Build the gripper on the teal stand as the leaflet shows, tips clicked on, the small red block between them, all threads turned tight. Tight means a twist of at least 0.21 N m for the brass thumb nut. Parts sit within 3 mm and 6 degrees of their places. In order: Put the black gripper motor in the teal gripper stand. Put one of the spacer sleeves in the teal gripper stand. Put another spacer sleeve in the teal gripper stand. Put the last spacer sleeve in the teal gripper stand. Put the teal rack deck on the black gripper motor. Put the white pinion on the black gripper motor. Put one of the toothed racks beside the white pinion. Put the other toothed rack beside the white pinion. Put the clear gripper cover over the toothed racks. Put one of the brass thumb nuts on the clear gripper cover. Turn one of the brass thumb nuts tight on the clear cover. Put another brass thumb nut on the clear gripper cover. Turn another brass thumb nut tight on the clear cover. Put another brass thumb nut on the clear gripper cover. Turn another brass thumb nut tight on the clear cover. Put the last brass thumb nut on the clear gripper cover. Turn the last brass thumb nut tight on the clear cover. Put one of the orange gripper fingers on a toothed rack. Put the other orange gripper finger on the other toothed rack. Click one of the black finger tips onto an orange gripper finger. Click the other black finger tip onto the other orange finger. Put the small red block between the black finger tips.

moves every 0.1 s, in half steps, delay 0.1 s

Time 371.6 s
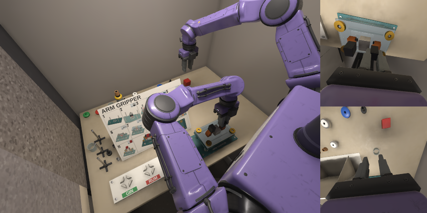C550 R529633430500600501585499553030e588544380 L565655348508598484590500544020e494580311

R511556539500382500530e509546540 L500496500
R511556536500374500500e510550542 L500466500
R511556536500372500500e509552540 L495438496
R511556536500372500500e508554536 L467428494501500502500e472462478
R511558539500372500500e506556533 L431436490502500503500e446466465
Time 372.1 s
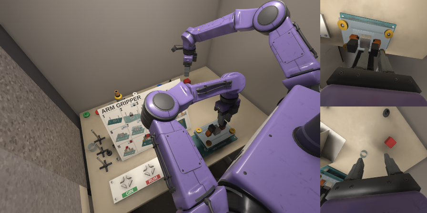C550 R531644438500600500513500599060e590554388 L564649348508598484590500544030e493577311

R511560539500372500500e504558529 L399460486505500504500
R509558537502372499500 L380482482505500504500
R511558539505372494500 L371496481505500504500
R512556541512372489500 L368500480505500504500
R513554542524380485500 L368500480506500505500e417504421
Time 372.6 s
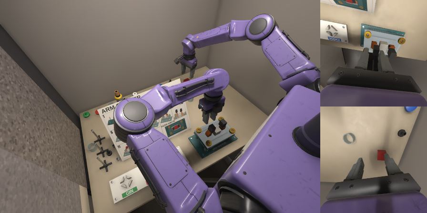C550 R534657447502600502427500569060e590566394 L542642345506599488590500544030e478572300

R510548542534388486500 L367500479506500505500
R507542541544398489500e507490500 L367502479506500505500
R503538539547404494500 L367502479505500504500
R499534537547410501500 L367502479505502504500
R498532531543416506500 L367502479505500504500e449518407
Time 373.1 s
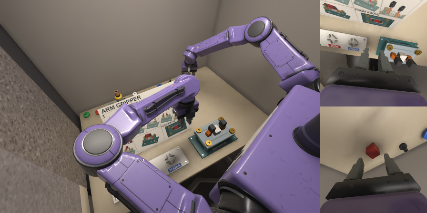C550 R535667456499595530400500496060e591568395 L514642341503600493590500544030e462573283

R497526524536432509500 L368502480506500505500e456522411
R496520515526448509500 L370502482506500505500e463524413
R497512507515470507500 L380504482506500505500
L394508485505500504500
L425518487
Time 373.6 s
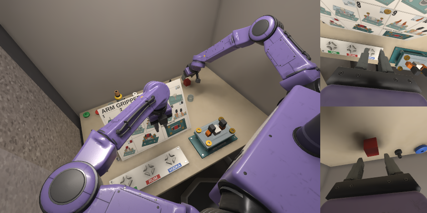C550 R535671460478587545410501456060e596568396 L488643337501600498590500544030e453578264

R500500500 L455526492
L480524497501500502500
hold
hold
hold
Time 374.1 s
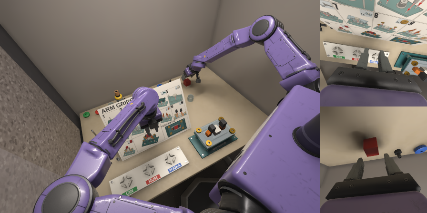C550 R535671460478586545411500455060e596568396 L480647336500600500590500544030e451581258

hold
R503516500500496500500
R504532499
R504544499500496500500
R503544500
R501538502
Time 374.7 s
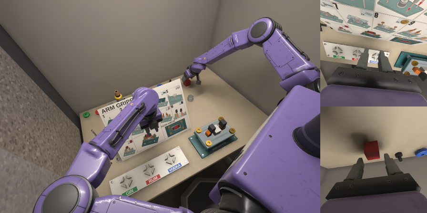C550 R535676460477586545411500454060e595570397 L480647336500600500590500544030e451581258

R500530500
hold
hold
R502502499
R502502499500500500460
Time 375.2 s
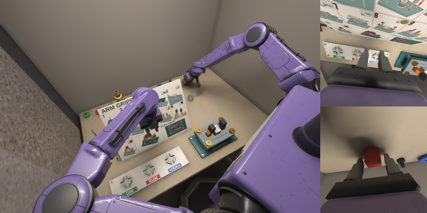C550 R535681460477586545412500453060e593574398 L480647336500600500590500544030e451581258

R500500500500500500460
R500500500500500500460
R500500500500500500490
R500500500500500500490
R500500500500500500490
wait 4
R502472489496504498500
R506446474489508495500
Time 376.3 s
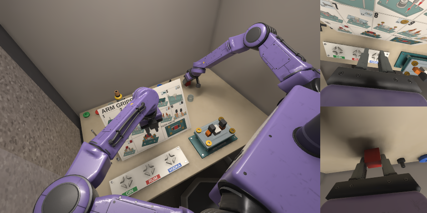C550 R535681460477586545411500453043e593574398 L480647336500600500590500544030e451581258

R512436445479520491500
R519446416469530488500e517444486
R521456395461538486500e511450485
R522462386455542485500e514458485
R523464383452542487500e522466489 L500500500
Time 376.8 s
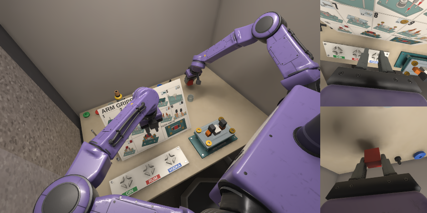C550 R538671448488593534405500468043e597564395 L480647336500600500590500544030e451580258

R522462382453544492500
R522458375458546496500
R521454367466550497500
R522452365477552499500e534444471
R522452365488554501500e529434462
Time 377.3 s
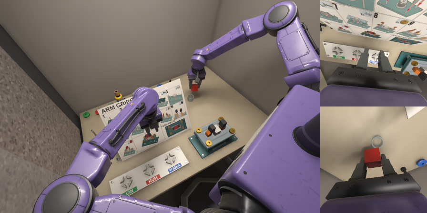C550 R543663423499600506400499500043e603556393 L480647336500600500590500544030e451580258

R523452363494554499500e525430453
R523452363497554500500e522430448
R525452365499556498500e518432443
R524452368502556499500e513434435
R524452371510554493500e491430421
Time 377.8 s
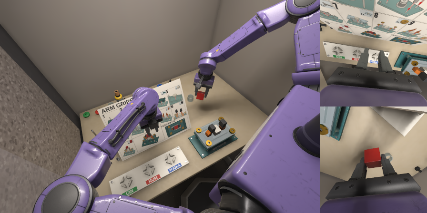C550 R547653395500600501408499538043e609541383 L480647336500600500590500544030e451580258

R525454377518552485500e467428405
R529456382525550477500e447430390
R530458386529550472500e440444391
R531458388531548468500e441466417
R532462389529548465500e442490453
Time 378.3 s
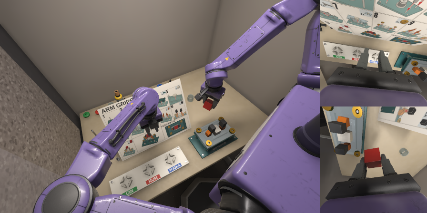C550 R552643369513598513428500570043e602527363 L480647336500600499590500544030e451580258

R532476396526544464500e432510484
R529492409522540465500e420520491
R520514435514528475500
R512526458508518484500
R507524478
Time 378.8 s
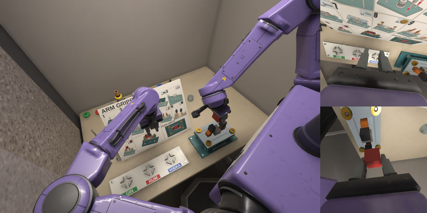C550 R558639349541588523452499588043e588527356 L480647336500600500590501544030e451580258

R503514490500504497500
hold
hold
hold
hold
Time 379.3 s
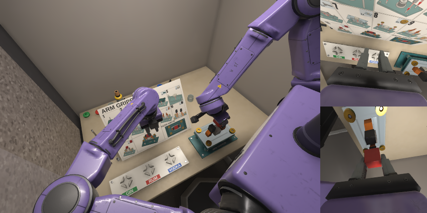C550 R559642346545587522456500590043e583529356 L480647336500600500590500544030e451580258

hold
hold
hold
hold
R500510500
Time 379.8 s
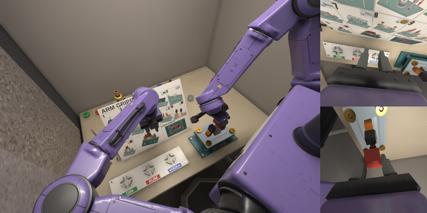C550 R559642346545587522456500590043e583529356 L480647336500600500590500544030e451580258

R498522501
R498528501
R498526501
hold
hold
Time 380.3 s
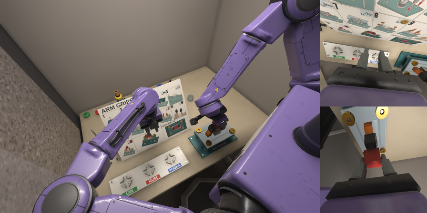C550 R559646346545586522456500590043e579531356 L480647336500600500590500544030e451580258

hold
hold
R500524500
R500546500
R500552500e456526497
R500542500
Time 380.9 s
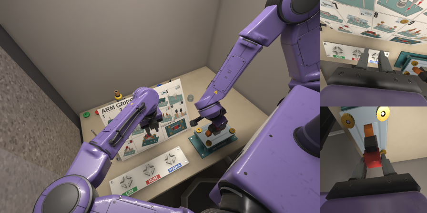C550 R559650346545586522456500590043e576533357 L480647336500600500590500544030e451580258

R500524500
hold
hold
hold
hold
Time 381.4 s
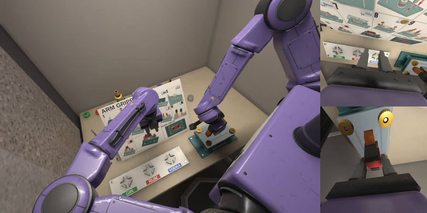C550 R559655346545587522456500590043e572536356 L480647336500600500590500544030e451580258

R500502500500500500510
hold
R500500500
hold
R500494500
R501470502
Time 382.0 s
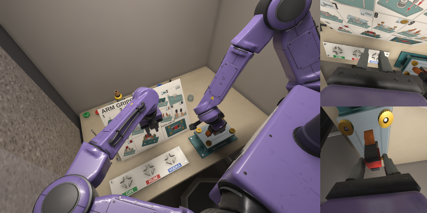C550 R559655346545587522456500590053e571536356 L480647336500600500590500544030e451580258

R503442508500500503500
R508420529496500508500
R513410550492500516500e633450521
R519410568488500521500e661464540
R519414575487500524500e676492562
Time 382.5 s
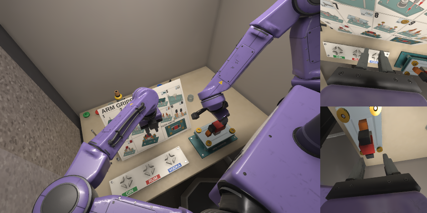C550 R560642352539590520456500590053e586529359 L480647336500600500590500544030e451580258

R519424572489500523500e670520574
R517436566491500521500e649538569
R514458551493500515500e607540551
R508480536497500510500e567534536
R504494519e531520520
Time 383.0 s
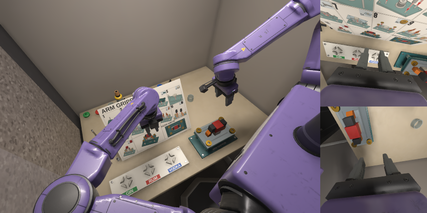C550 R563628365524596512456500590053e619532372 L480647336500600500590500544030e451580258

Re511508509
R500500503500500500500
hold
hold
hold
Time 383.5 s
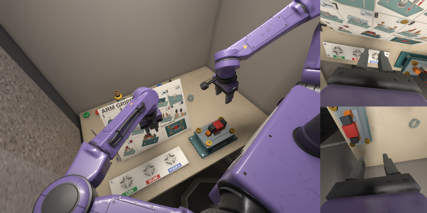C550 R563628367523597512456500590053e623535374 L480647336500600500590500544030e451581258

hold
hold
hold
hold
hold
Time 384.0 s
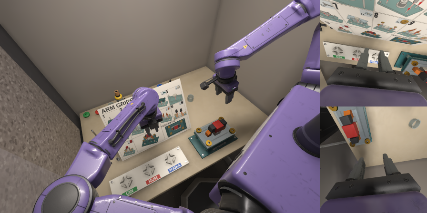C550 R563628367523597512456500590053e623535374 L480647336500600500590500544030e451581258

hold
hold
hold
hold
hold
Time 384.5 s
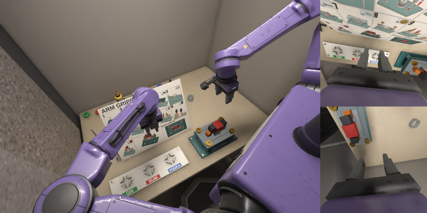C550 R564628367523597512456500590053e623535374 L480647336500600500590500544030e451581258

done
